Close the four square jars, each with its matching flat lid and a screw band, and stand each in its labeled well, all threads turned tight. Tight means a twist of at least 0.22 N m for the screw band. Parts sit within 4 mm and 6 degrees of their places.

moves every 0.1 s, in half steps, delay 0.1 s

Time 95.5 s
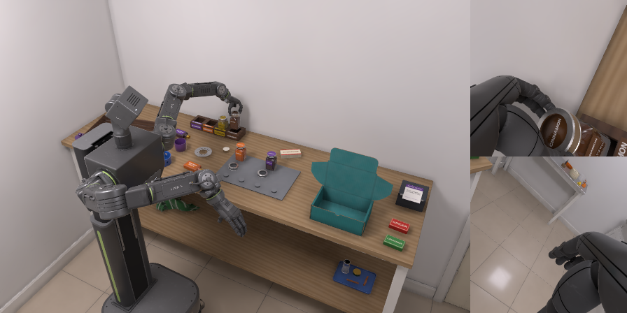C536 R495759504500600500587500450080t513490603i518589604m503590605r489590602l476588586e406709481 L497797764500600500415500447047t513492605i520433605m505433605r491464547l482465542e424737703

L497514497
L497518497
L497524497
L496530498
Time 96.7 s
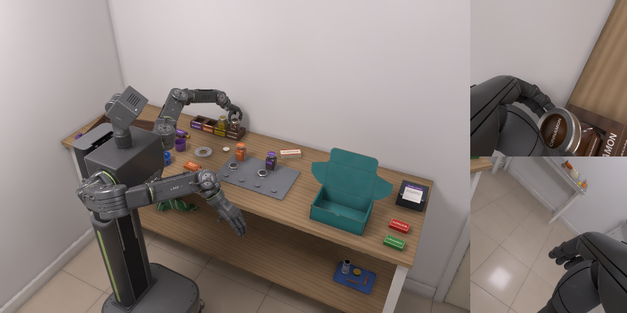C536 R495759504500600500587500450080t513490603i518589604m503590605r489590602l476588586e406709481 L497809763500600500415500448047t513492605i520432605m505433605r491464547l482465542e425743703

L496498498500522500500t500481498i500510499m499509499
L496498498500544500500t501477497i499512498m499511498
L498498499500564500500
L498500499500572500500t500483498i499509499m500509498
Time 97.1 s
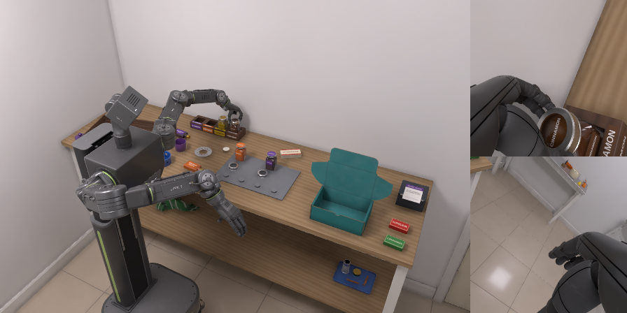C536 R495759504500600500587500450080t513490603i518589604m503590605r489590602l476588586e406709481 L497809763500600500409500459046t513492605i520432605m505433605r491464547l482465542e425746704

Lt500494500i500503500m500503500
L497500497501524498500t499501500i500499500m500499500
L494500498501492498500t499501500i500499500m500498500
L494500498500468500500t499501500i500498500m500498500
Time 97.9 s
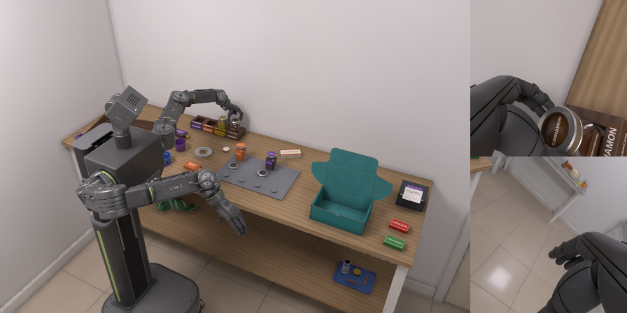C536 R494759504500600500587500450080t513490603i518589604m503590605r489590602l476588586e406709481 L496809764499600500413499451058t513497605i520427605m505427606r491465547l481465543e426746703

L498500495502380496500m501499500l501502505
L498502495502376496500r500500502
L495504496502370496500t500499500r500500502l500500503
L494504498501364498500l500500501
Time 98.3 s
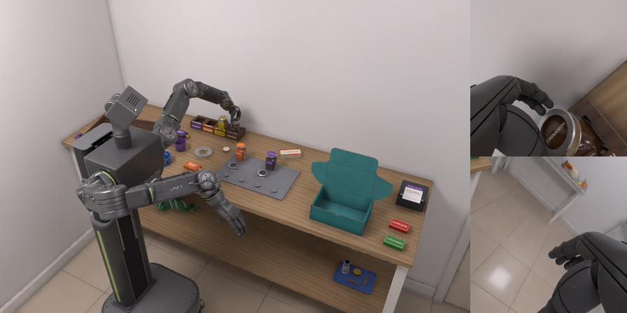C536 R495759504500600500587500450080t513490603i518589604m503590605r489590602l476588586e406709481 L497809763499600499459499409060t513497605i520425605m505425606r491466552l482467548e438727699

L493502501503368499500r500500502l500500501
L493500501503384499500l501500501
L494498500503408499500t500497500i500504500m500504500r500500502l501500502
L493498497502438501500t500496500i500505500m500505500
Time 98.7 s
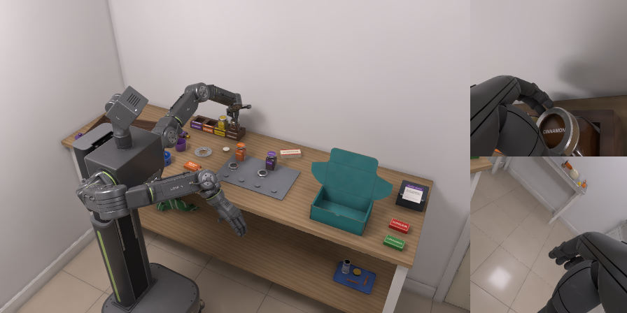C536 R495759504500600500587500450080t513490603i518589604m503590605r489590602l476588586e406709481 L496809763500600500525500403059t513497605i520425605m506425606r491466554l482467549e452729694

L495498496500462500500t500496500i500505500m500505500
Lt500496500i500503500
L496498498500500500500t500498500
L496498498500524500500t501489500i499505500m500506499r500500499l500500498
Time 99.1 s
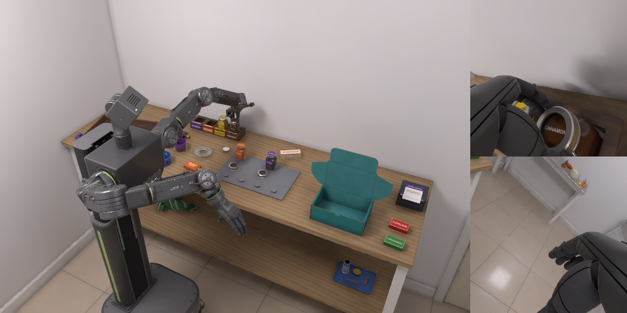C536 R495759504500600500587500450080t513490603i518589604m503590605r489590602l476588586e406709481 L496809763500600500545500411051t513493605i520430605m506430606r491466555l482467550e455735694

L497498501500554500500t501481498i499510499m499510498r500500497
L497498501500588500500t501478497i499511499m499511497l501500498
L497498501500614500500i499511499m500512498r500500498l501500498
L496498498500630500500t500483497i499510499m501510498r500500498l501500498
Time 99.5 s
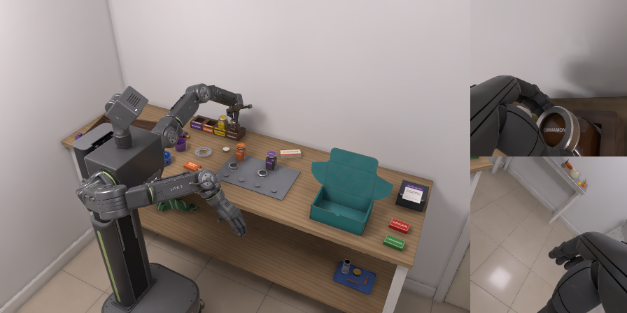C536 R495759504500600500587500450080t513490603i518589604m503590605r489590602l476588586e406709481 L496810763500600500525500403047t513491605i520431605m505431605r491466553l482467548e453730694

L496496498500634500500t499485498i499508499m501508498r500500498l500500498
L496496500501630498500t499488499i500507500m500507499r500500498l500500498
L496496500501622498500t499491499i500505500m500505499r500500498l500500498
L494498500501620498500t498493500i500504500r500499498
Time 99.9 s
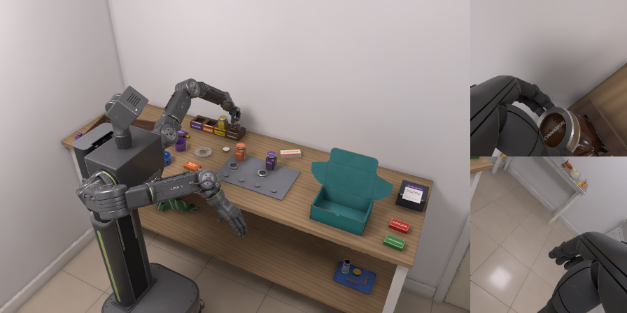C536 R495759504500600500587500450080t513490603i518589604m503590605r489590602l476588586e406709481 L497809763499600500450499414048t513492605i520432606m505431605r492466550l482467546e440726698

L494502498501622498500t498494499m500504499l500499499
L496504494499620497500
L498504495499610497500t498491499m500505499
L500502494499580497500t499496500i500502500m500502500
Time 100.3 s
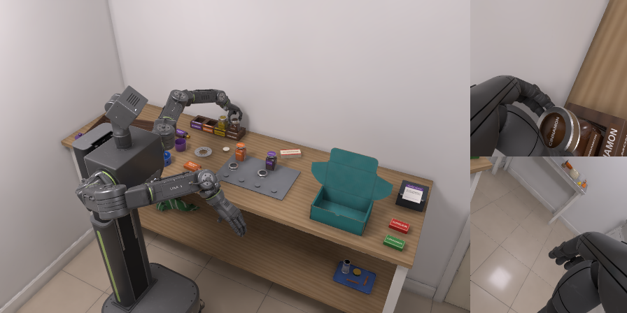C536 R494759504500600500587500450080t513490603i518589604m503590605r489590602l476588586e406709481 L496809764499600500409499459048t513492604i520431606m505431605r492465549l482466544e425745703

L500500494501544498500t500500501i499500500m500500501l500501500
L500498496501506498500t500501500i500499500m500499500
L496498498500478500500t500502500i500498500m500498500
L494496500500446500500t500502500i500498500m500498500
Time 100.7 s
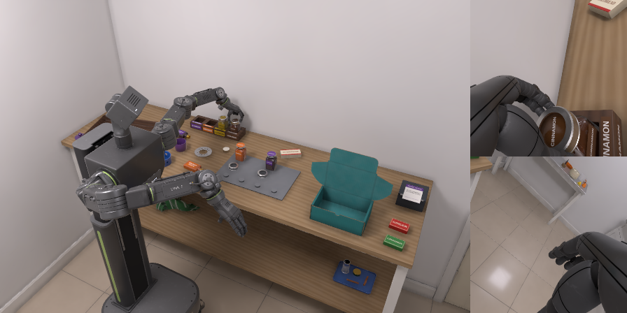C536 R495759504500600500587500450080t513490603i518589604m503590605r489590602l476588586e406709481 L497810763500600500402500482051t513494605i520430606m505430606r492465549l482467544e431754703

L496496500502414501500t500504500i500497500m500497500
L496494498502394501500t500502500i500497500m500497500e500378496
L497494497501386498500
L499498493500386496500i500498500m500498500r500501502l501500501
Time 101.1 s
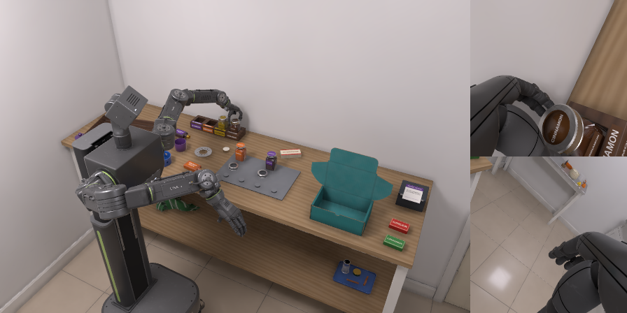C536 R494759504500600500587500450080t513490603i518589604m503590605r489590602l476588586e406709481 L496809764498600500419499442057t513496605i520426606m505427606r492465549l482467544e425744703

L499502493500380496500r500502503l500499503
L498506495502374496500r500501505l500500503
L494506498503368499500l500500503
L491504501503364499500t499500500r500499503
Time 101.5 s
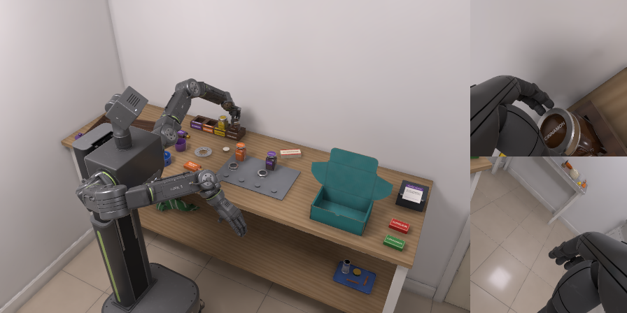C536 R495759504500600500587500450080t513490603i518589604m503590605r489590602l476588586e406709481 L497809763500600499469499405059t513496605i520425606m505425606r492467553l482467547e441726698

L491500501503376499500r500500502
L493498501503396499500t500499500i500501500m500502500l501500502
L494498498502426501500t500496500i500504500m500505500r500500501
L494498498502454501500
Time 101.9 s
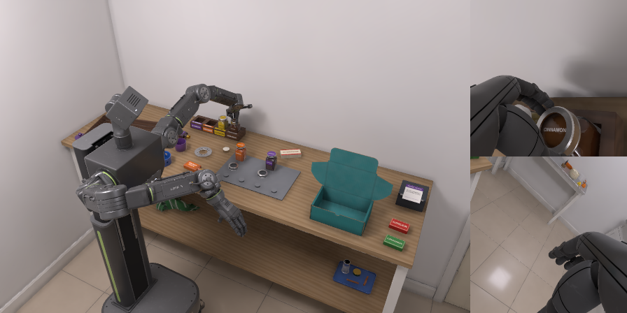C536 R495759504500600500587500450080t513490603i518589604m503590605r489590602l476588586e406709481 L496810763500600500526500404058t513496605i520425606m505425606r492467555l482467549e453730694

L494498498500476500500t500496500i500504500m500504500
L496496498500492500500t500496500i500503500
L496498498500514500500t500496500i499501500m500502499r500500499l500500499
L497498501500540500500t501487499i499505499m500506498r500500498l500500498
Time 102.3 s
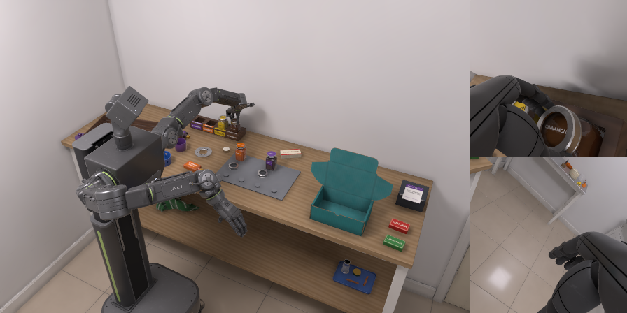C536 R495759504500600500587500450080t513490603i518589604m503590605r489590602l476588586e406709481 L496810763500600500545500411050t512493605i520430606m505430606r492466556l482467550e455735694

L497498501500576500500t501479497i499509499m500510498r500500497
L497496501500606500500t501479497i500509499l500500498
L496496498500626500500t501481497i500510499m500510498r500500498l501500498
L496496498500634500500t500486499i500507500m500508499r500500498
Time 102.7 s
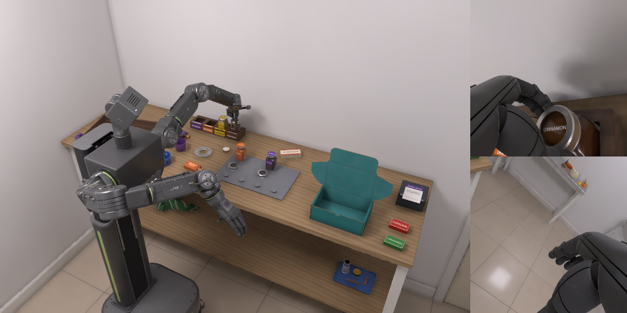C536 R495759504500600500587500450080t513490603i518589604m503590605r489590602l476588586e406709481 L497810763499600500507500400047t513491605i520431605m505432605r492466553l482467548e452729694

L496496498501630498500t500490499i500505500m500506499r500500498l501500498
L496496500501624498500t499492500i500504500m500505500r500500498l500500498
L496498500501620498500t499494500i500503500m500504500r500500498l500500498
L496500498500620500500t499495500r500499499l500499499
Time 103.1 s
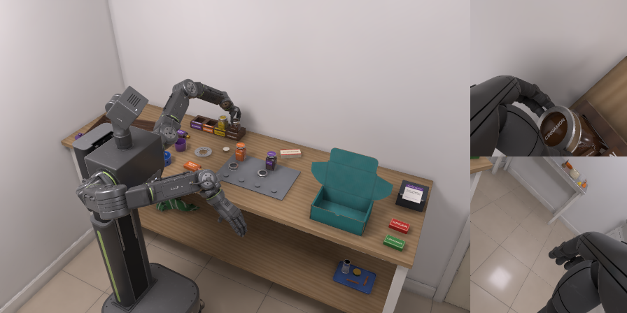C536 R495759504500600500587500450080t513490603i518589604m503590605r489590602l476588586e406709481 L497809764500600500442500419048t513492605i520431605m505432606r492467551l483467545e437728699

L497504497501622498500t499492499i499504500m500505499
L498506495499614497500t499489499i499505500r500499499l500499499
L500504494499596497500m500506499
L501500492499564497500t499491499m500505499r499499498
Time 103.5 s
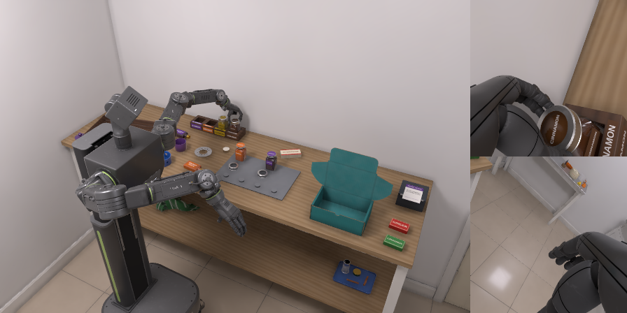C536 R494759504500600500587500450080t513490603i518589604m503590605r489590602l476588586e406709481 L496810764499600500406499467047t513491605i520430606m505432606r492466549l482466544e426748703

L500498494501536498500t499493499i500504499
Lt500494499m501505499
L497498497t501494500i500503500m501504499r500499500
Lt501495500r500500501l500500501
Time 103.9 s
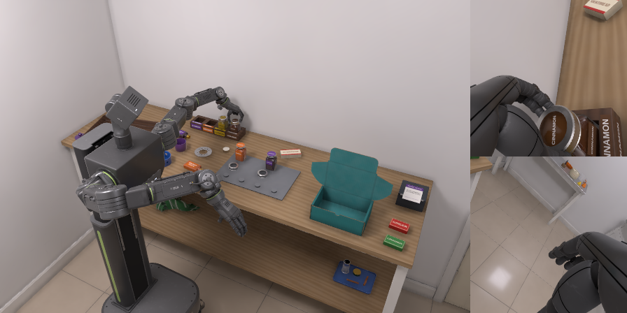C536 R495759504500600500587500450080t513490603i518589604m503590605r489590602l476588586e406709481 L497810764500600500401500487048t512491604i520430605m505432605r491465548l482466544e433755702

hold
L497498497500498500500t500497500i500502500m500502500
L496498498500494500500t500499500i500501500m500501500r500500499l500500499
L496498498500486500500t500501500i500499500m500499500
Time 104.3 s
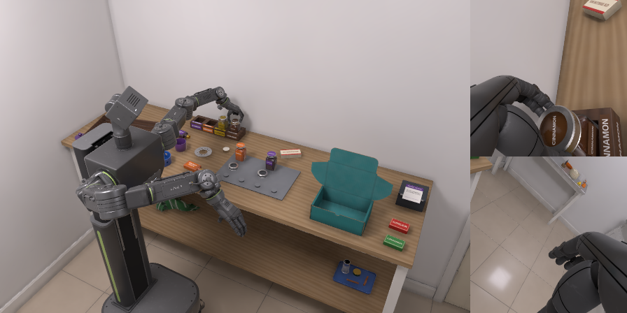C536 R495759504500600500587500450080t513490603i518589604m503590605r489590602l476588586e406709481 L497810763500600500401500488048t512492604i520430605m505432605r491465549l482465545e433755702

L496498498500474500500i500498500m500498500
L496498498500456500500t500502500i500497500m500498500
Re504500502 L496498498500426500500t500503500i500497500m500498500e456430506
L496496500501400498500t500504500i500497500m500496500
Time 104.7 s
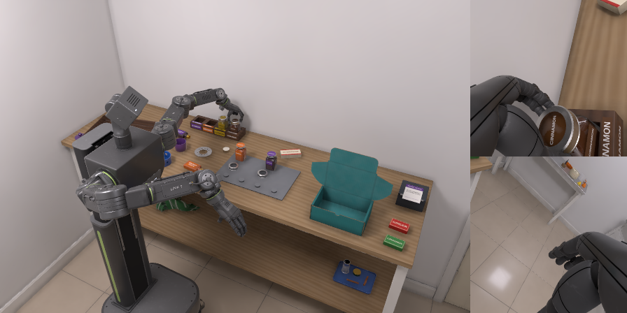C536 R495759504500600500587500450080t513490603i518589604m503590605r489590602l476588586e406709481 L497810764499600500404499472053t511494604i520428605m505429605r491465548l482466543e429753703

L496496498501386498500t501503500m500496500r500500501l501500501
L498496495502384496500l500500502
L499500493502382496500t501500500r500501505l500501502
L496504494501378498500l501502503e622428454
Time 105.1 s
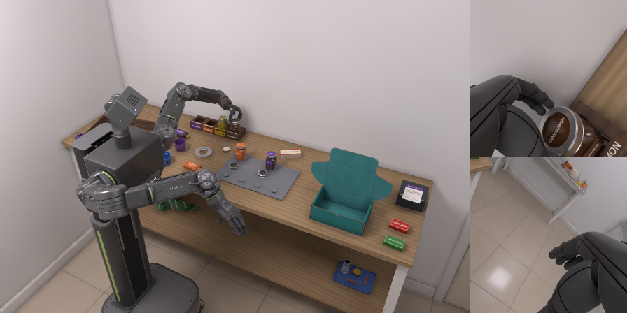C536 R494759504500600500587500450080t513490603i518589604m503590605r489590602l476588586e406709481 L497809764499600500435499424059t512497604i520425605m505425605r492465549l482466545e430734702

L494506498501370498500r500500503l501502503
L494504500503364499500r500500502
L493500501503370497500r500500502
L492498499503388499500l500500501
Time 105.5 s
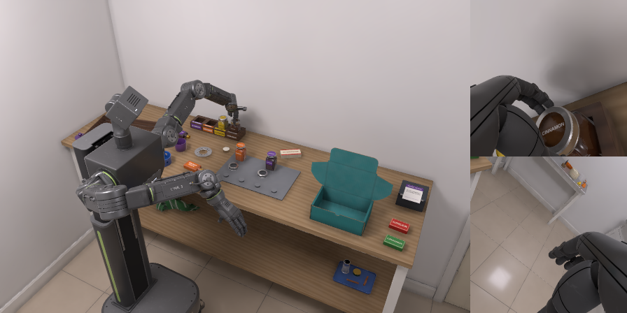C536 R495759504500600500587500450080t513490603i518589604m503590605r489590602l476588586e406709481 L497810763499600499488499401059t512497604i520425605m505425605r492466553l482468548e447726696

L492498499503414499500t500494500i500505500m500505500r500500502l500499502
L494498498502444501500r500500501
L494498498500468500500t500495500m500505500
L496498498500484500500i499500500m500501500
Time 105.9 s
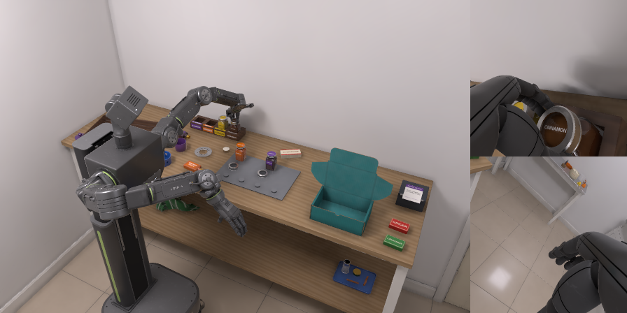C536 R495759504500600500587500450080t513490603i518589604m503590605r489590602l476588586e406709481 L496810763500600500542500409051t512493604i520429605m505429605r492466555l482467550e454734694

L496498498500504500500t501489500i499504500m500503499r500500498l500500499
L498498499500530500500t502480498i499508500m500507499l500500498
L497496501500562500500t502479497i500509499m500508498r500500497l501500498
L497498501500594500500i500511499m500509498l501500498
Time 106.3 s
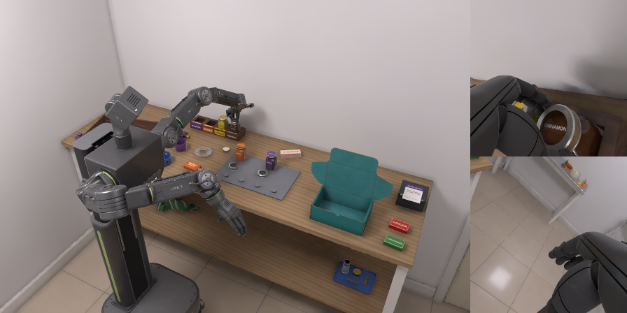C536 R495759504500600500587500450080t513490603i518589604m503590605r489590602l476588586e406709481 L496810763500600500538500408047t512490605i519430606m505431605r492466554l482467549e455734694

L497498501500618500500t501484498i500509499m500508499r500500498l501500498
L496498500500632500500t500488498i500507499m500505499r500500498l500500498
L496498498501634498500t500490499i500506500m500504500r500500498l500500498
L496498500501628498500t500492500i500504500m500503500r500500498l500500498
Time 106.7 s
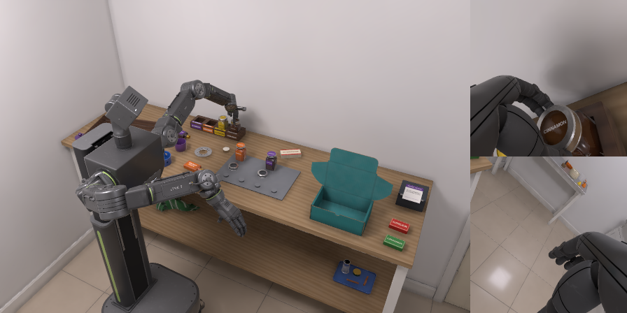C536 R495759504500600500587500450080t513490603i518589604m503590605r489590602l476588586e406709481 L496810763499600499478499402047t512490604i520430605m505431605r492466551l482467546e447726696

L497498501501620498500t500494500i500503500m500502500r500499498l500499498
L496500500500620500500t500495500m500502500l500499499
L497502497500622500500t500493500i499504500l500499500
L498504495499618497500t500491499i499505500m500503499
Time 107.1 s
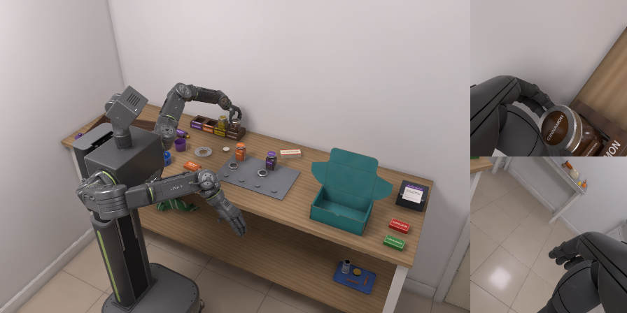C536 R495759504500600500587500450080t513490603i518589604m503590605r489590602l476588586e406709481 L496810764499600500424499435048t513491605i520430605m505431605r492465549l482466544e429735702

L500504494499606497500t500490499i499506500m500504499r500499500
L501500492500574496500t500496500i500503500m500502500
L500500494502536496500t500501500i501500500m500500501r500501500
L498498495501500498500t500502500i501499500m500499500r500501500
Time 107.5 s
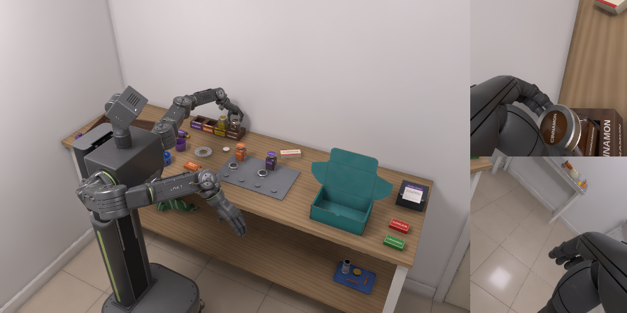C536 R495759504500600500587500450080t513490603i518589604m503590605r489590602l476588586e406709481 L497810764500600500402500481048t512491605i519429605m505430605r492465549l482466544e430753703

L497498497500474500500t501503500i500498500m500498500
L496496498500440500500i500497500m500497500
L496496498502410501500t500504500i500497500m500496500e473402502
L498494499502390501500t500503500r500500501l500501501
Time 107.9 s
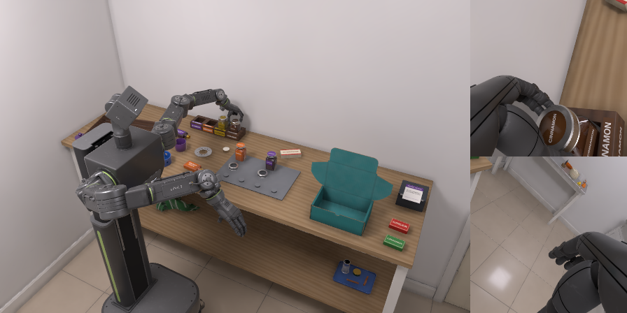C536 R495759504500600500587500450080t513490603i518589604m503590605r489590602l476588586e406709481 L497810764499600500406499466054t513494605i520426605m505428606r492466549l482466544e427752703

L497496497501384498500r500500503l500500502
L499500493500384496500t500501500r500501504l500500503
L496504494500382496500e622412454
L495506496502378496500r500500503
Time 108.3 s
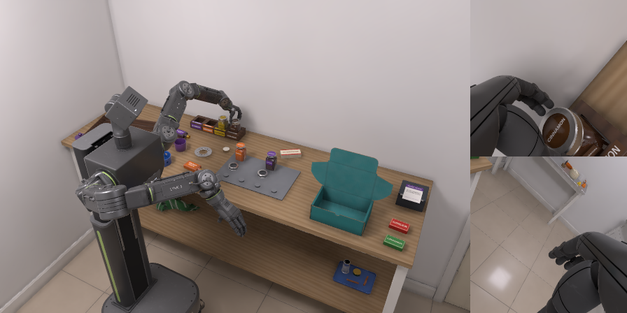C536 R495759504500600500587500450080t513490603i518589604m503590605r489590602l476588586e406709481 L497809764499600500442499418058t513496605i520425605m505425605r492466552l482466547e433731701

L494504500503370499500r500500502l500500501
L494502500503368499500l500500501
L492498499503380499500r500500501l501501502
L494498500503400499500t500499500i500502500m501503500
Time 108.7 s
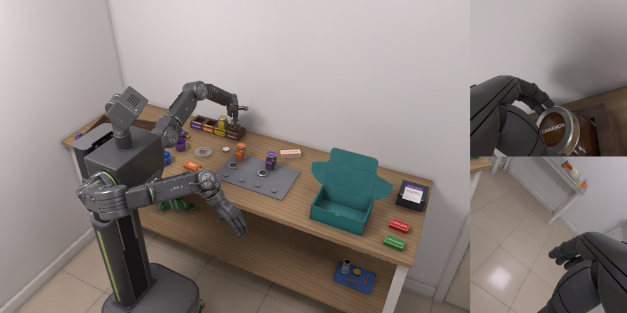C536 R495759504500600500587500450080t513490603i518589604m503590605r489590602l476588586e406709481 L497810763500600499497499400059t513496605i520425605m505425605r492466555l482466548e449727695

L494498498502430501500t500496500i500504500m501505500l500501501
L494498498500454500500i500504500m500505500
L494498498500476500500t500496500i500504500
L496498498500492500500t500497500i500503500m500502500
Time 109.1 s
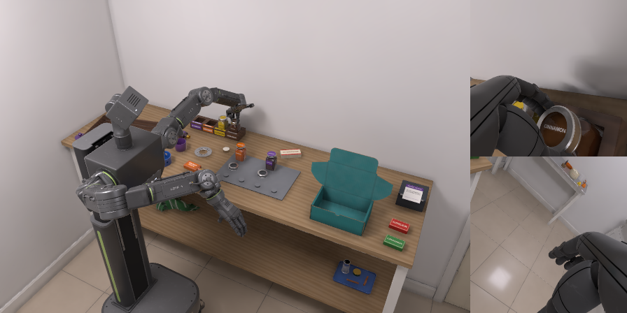C536 R495759504500600500587500450080t513490603i518589604m503590605r489590602l476588586e406709481 L496810763500600500543500410051t513494605i520429605m505430606r492466555l482467550e455734694

L496498498500518500500t500498500i500501500
L497498501500544500500t500489500i499505500m500506499r500500499l500500499
L497498501500580500500t501480498i499510499m500510498r500500497l501500498
L497498501500608500500t501478497i499511499m500511498
